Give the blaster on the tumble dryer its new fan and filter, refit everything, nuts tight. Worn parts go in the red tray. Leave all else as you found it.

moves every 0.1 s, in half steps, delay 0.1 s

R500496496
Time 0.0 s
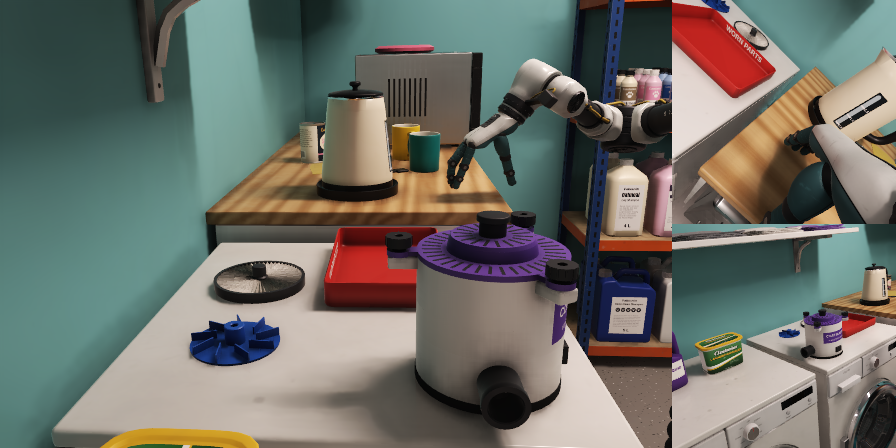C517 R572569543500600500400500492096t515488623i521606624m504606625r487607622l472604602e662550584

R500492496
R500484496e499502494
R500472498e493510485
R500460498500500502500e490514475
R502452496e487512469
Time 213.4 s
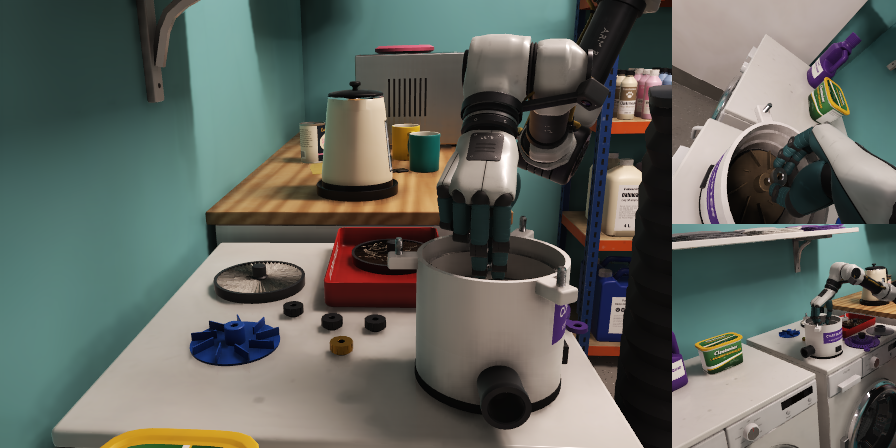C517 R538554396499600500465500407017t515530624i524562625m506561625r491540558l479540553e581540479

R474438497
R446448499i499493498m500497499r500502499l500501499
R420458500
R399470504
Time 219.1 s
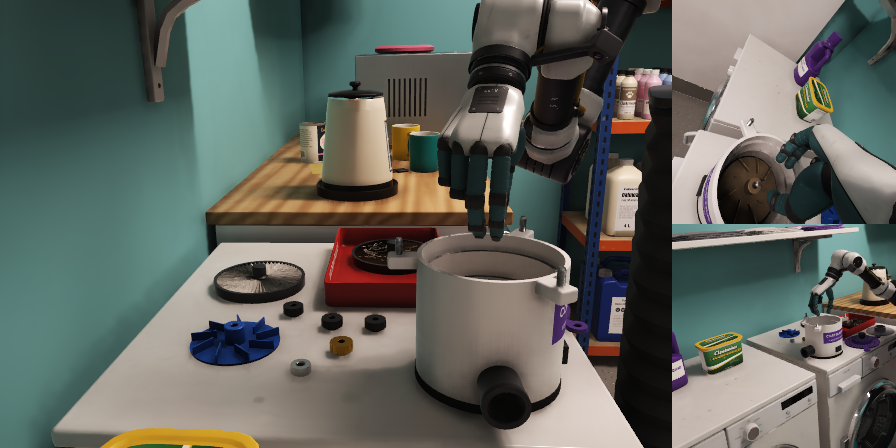C517 R538546396500600500455500411034t515522624i523572625m506572625r490540566l478539560e582540476

R503528494
R502546496
R502552498
R502558500
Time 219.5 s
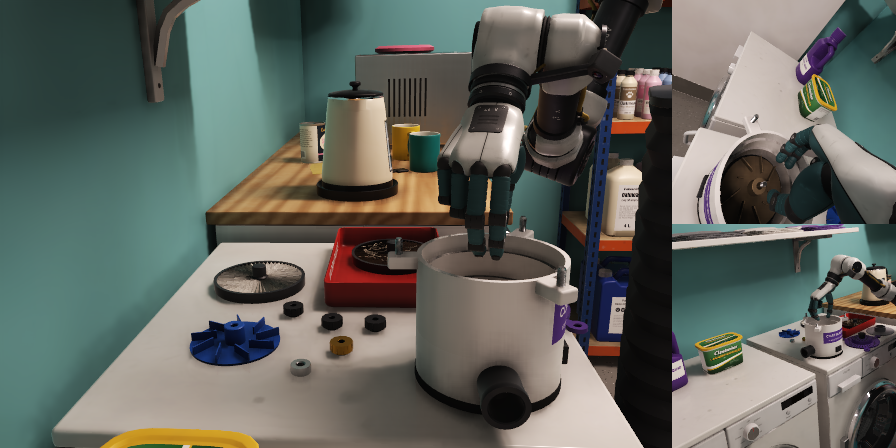C517 R538554395500600500455500411034t515522624i523572625m506572625r490540566l478539560e585542477

R502554500
R502550500
R504542500
R504532500
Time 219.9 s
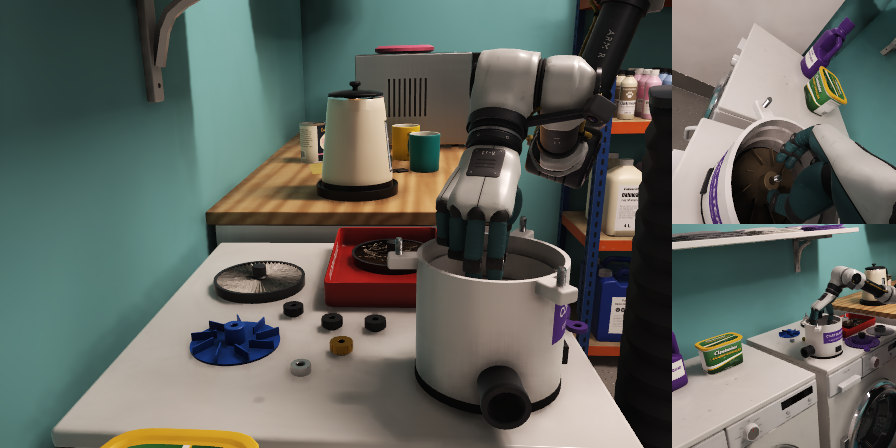C517 R538564395500600500455500411034t515522624i523572625m506572625r490540566l478539560e588543480

R502524500t500504500i500495500m500495500
hold
R502504500t500504500i500495500m500495500
Rt500503500i500495500m500495500
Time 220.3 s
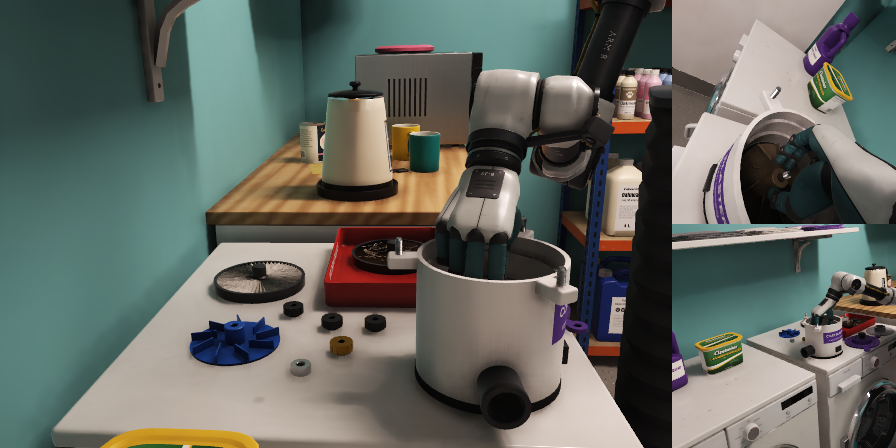C517 R538567395500600500455500411026t515526624i523567625m506567625r490540566l478539560e589544480

Rt500503500i500495500m500495500
Rt500503500i500495500m500495500
Rt500499500i500494500m500501500
Rt500502499i500499499m500499499
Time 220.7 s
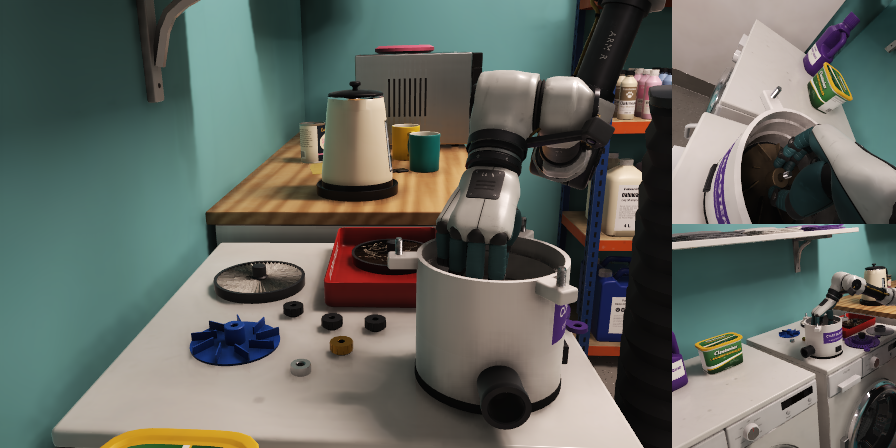C517 R538568395500600500455500411021t515526624i524562626m506564626r490540566l478539560e590544480

Rt501508498i500497498m500496498r500500498l501500499
Rt501512497i499496498m500494498r500500497l501500497
Rt501509498i499496499m500496499
Rt501510498i499496499m500495498r500500497l501500497
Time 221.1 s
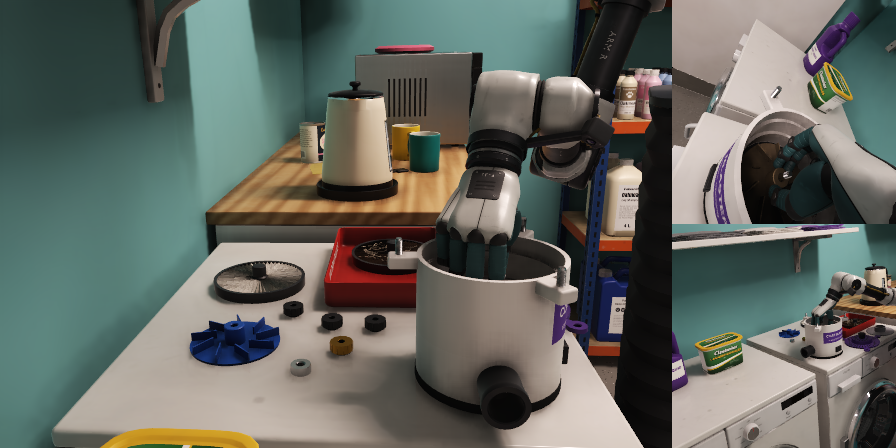C517 R538568395500600500455500411020t515528624i524562625m506563625r490540564l479539557e590544480

R502490500r500500497
R502476500r500500497l500500498
R502454498r500500497l500500498
R502430498
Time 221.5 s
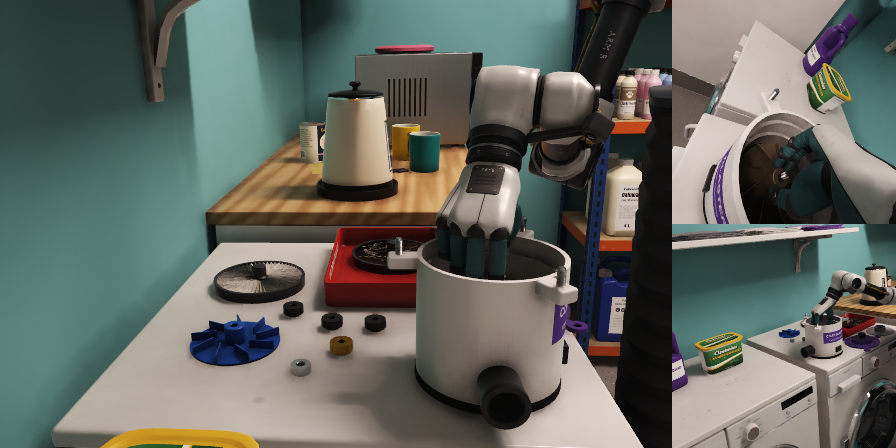C517 R538564396500600500455500411019t515528624i524562625m507563625r491540560l479539555e588543480

R502408498t500509498r500501497l500501498
R502394500
R500394504500502500500
R495404512500504500500r499501498l500501498
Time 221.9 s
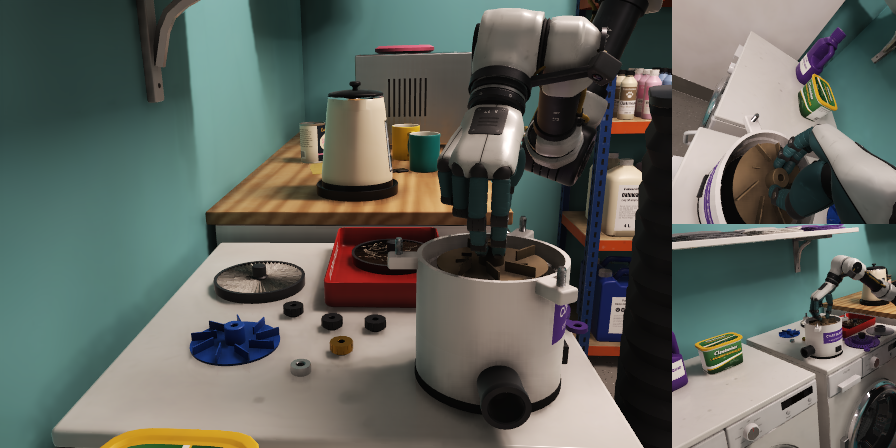C517 R538546396500600500455500411019t515528624i524562625m507563625r491541558l479540553e582540475

R485426527500510500500
R476452542500518500500
R471476553500526500500t501510498i499495499r500502499l500501499
R470494557500534500500
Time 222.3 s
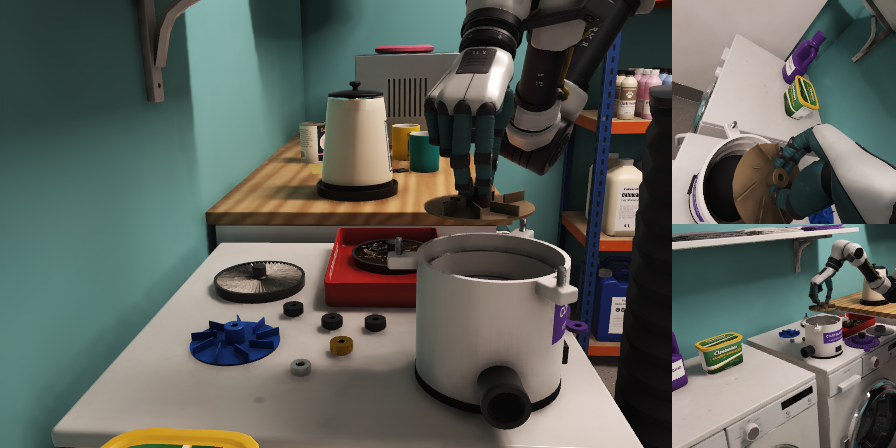C517 R533536402500600500446500416019t515528624i523561625m507563625r490542556l478541551e572535481

R470506557502540500500
R475510552502542500500
R477514548500542500500
R477516546500542500500
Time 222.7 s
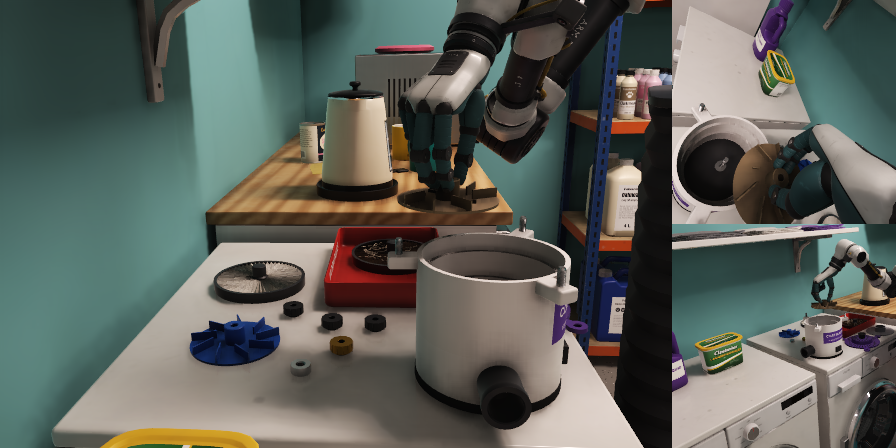C517 R528538413500600500425500434019t515528624i523561625m507563625r490543555l478542550e569533493

R477518546500542500500
R477518546502544500500
R479520546502544500500
R482520544502542500500
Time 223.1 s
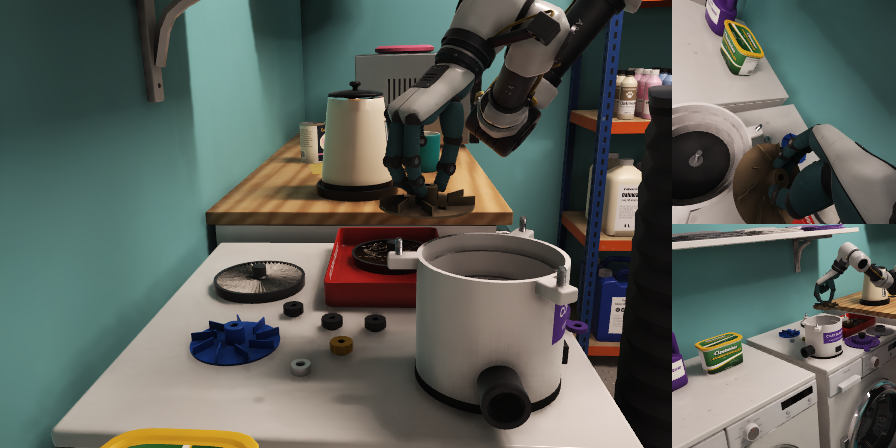C517 R523542422500600500409500458019t515528624i523561625m507563625r490543555l478542550e569532499

R482522544500542502500
R481522546500542502500
R481522546500544500500
R481522546500542500500
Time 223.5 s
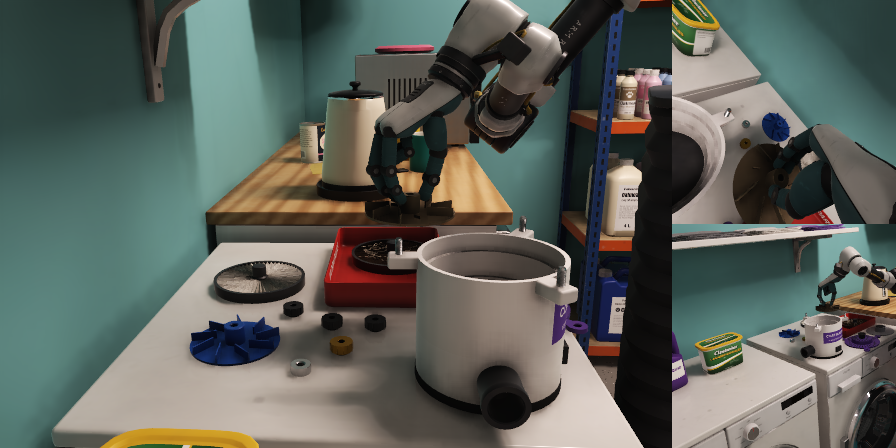C517 R519547431500600499401500484019t515528624i523561625m507563625r490543555l478542550e569531505

R481524546502542500500
R481526546502542500500
R481532552502542500500
R478540564500540500500
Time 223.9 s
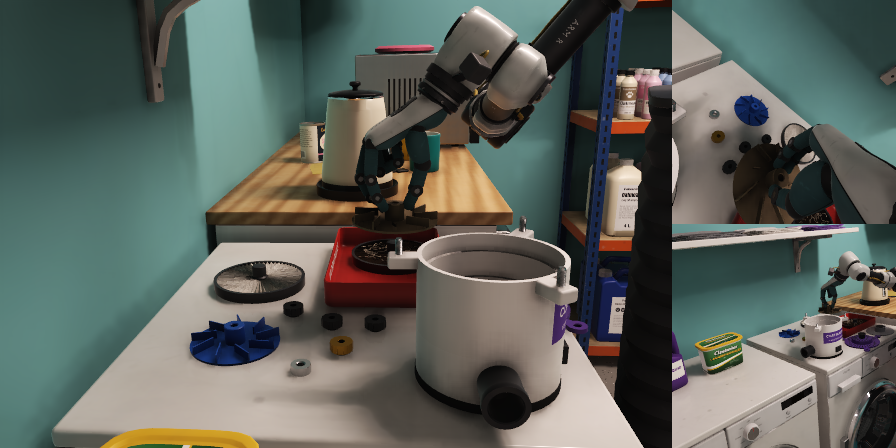C517 R515552441500600500401500513019t515528624i523561625m507563625r490543555l478542550e568529509

R475550574500532500500
R472558578500522500500
R480560564
R488556543
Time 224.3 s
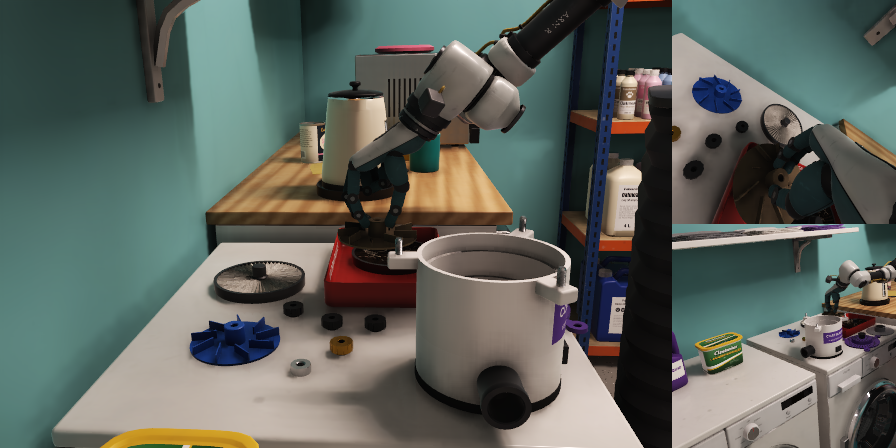C517 R510564455500600500404500528019t515528624i523561625m507563625r490543555l478542550e563517524

R496546520t501512497m499494498
R500538504t501509498i500496499m499495499
R502524496
R502512496m500495498
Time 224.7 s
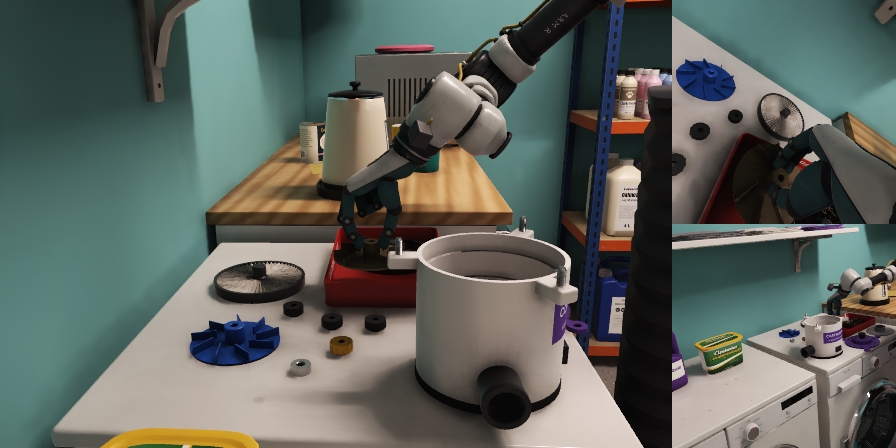C517 R509572458500600500404500529019t515528624i524561626m506563626r490543555l478542550e567521525

hold
hold
hold
hold
hold
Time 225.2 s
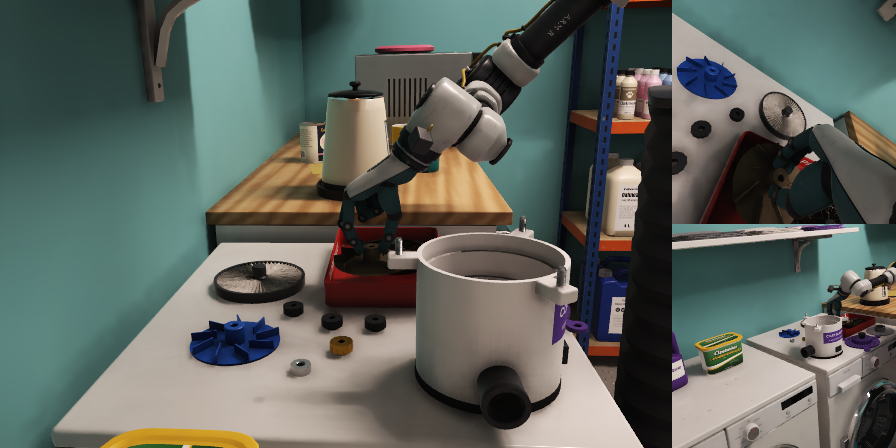C517 R509572458500600500404500528019t516528624i524561626m506563625r490543555l478542550e568521525

R500496496
hold
R500498496
hold
hold
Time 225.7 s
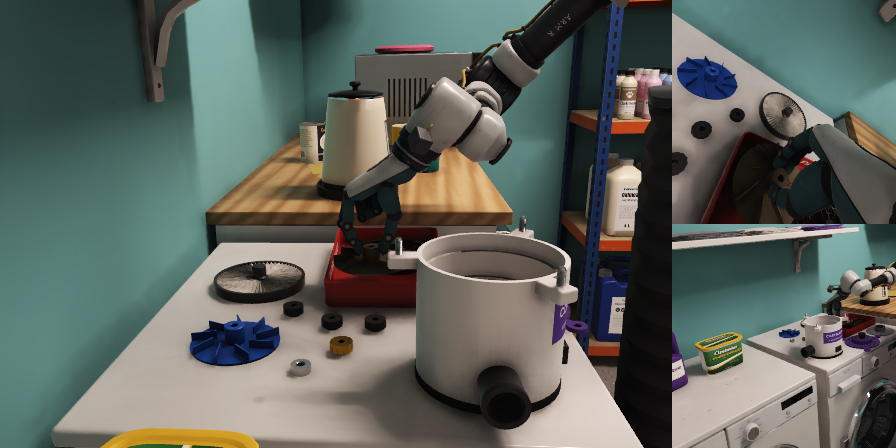C517 R509572457500600500404500528019t516528624i524561626m506563625r490543555l478542550e568522524

hold
R500498498
R500504498
R498508498
R500510498
R500508498
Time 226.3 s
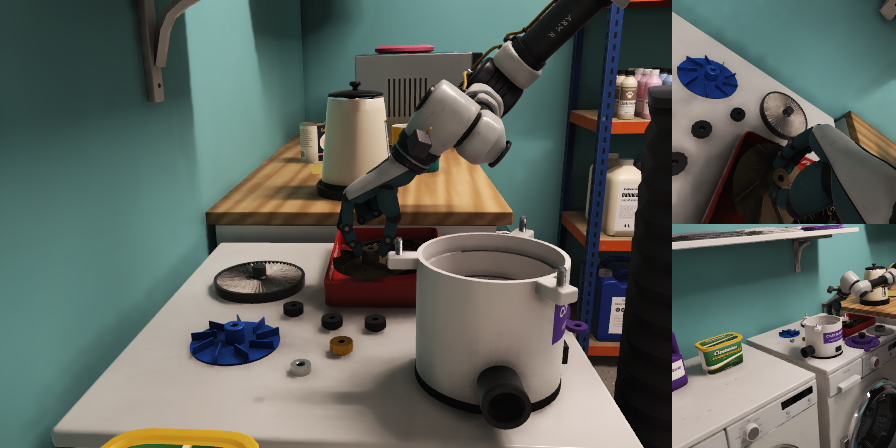C517 R509574457500600500404500528019t516528624i524561626m506563625r490543555l478542550e569523523

R502508498
R502510498
R502510498
R500510498
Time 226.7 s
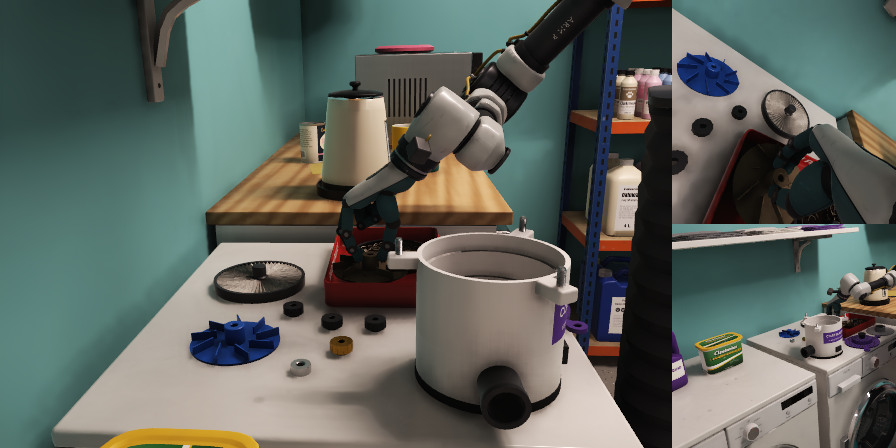C517 R509576457500600500404500528019t516528624i524561626m506563625r490543555l478542550e571525522

R500510498
R502510498
R502510498
R502508498
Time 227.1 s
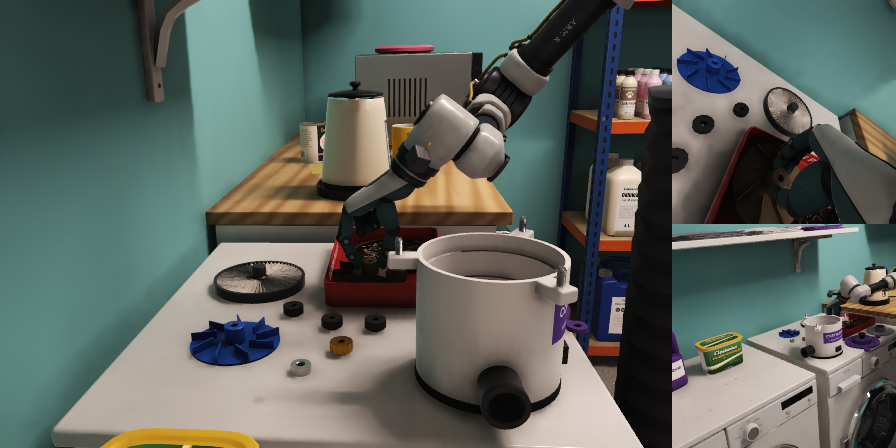C517 R509579457500600500404500528019t516528624i524561626m506563625r490543555l478542550e573527521

R502510498
R502510498
R500510498
R500508498
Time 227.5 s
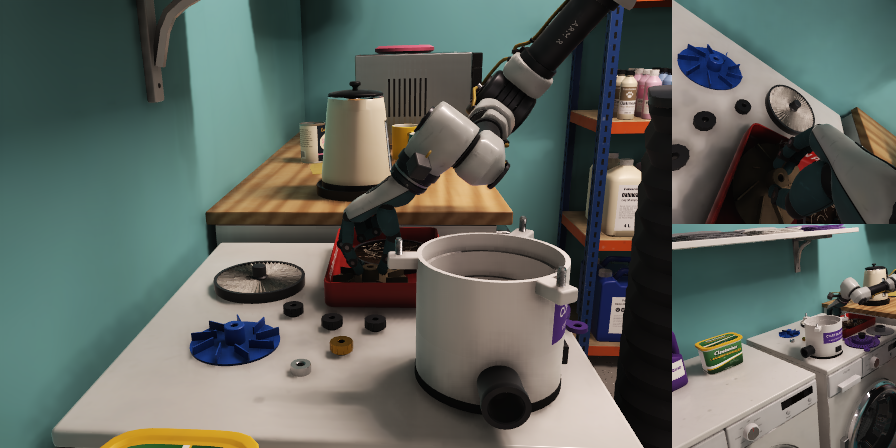C517 R509581457500600500404500528019t516528624i524561626m506563625r490543555l478542550e574529520

R502508498
R502510498
R502510498
R502508498t500509497i499495498
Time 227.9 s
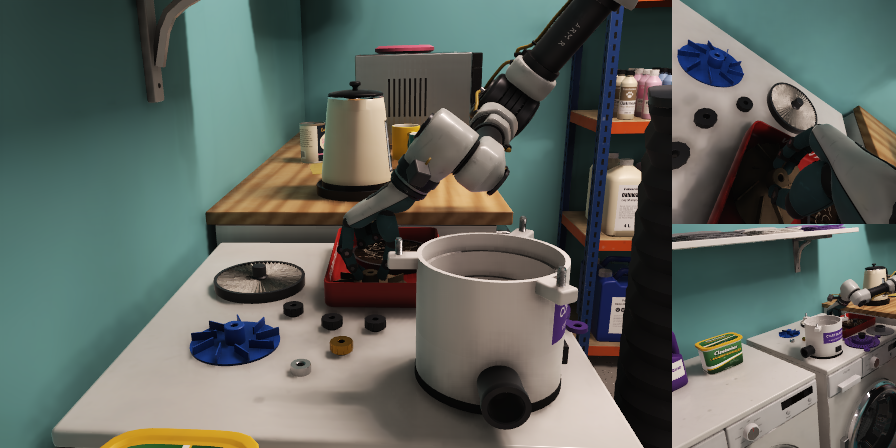C517 R509583457500600500404500528019t516528624i524561626m506563625r490543555l478542550e575530519

R502496498t500511497
R502496500i498494498
hold
Rt501511497
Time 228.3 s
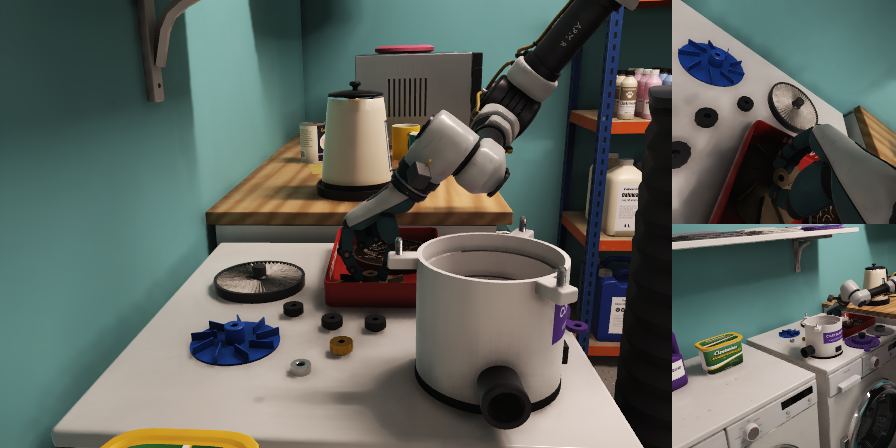C517 R509583457500600500404500528019t515528624i523561625m506563625r490543555l478542550e575530520

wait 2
Rt501509498i500496499
Rt500503499i500498499m500498499
Rt500499500i500501500m500501500
Rt500497500i499503500m500503500
Rt500496500i499505500m500505500
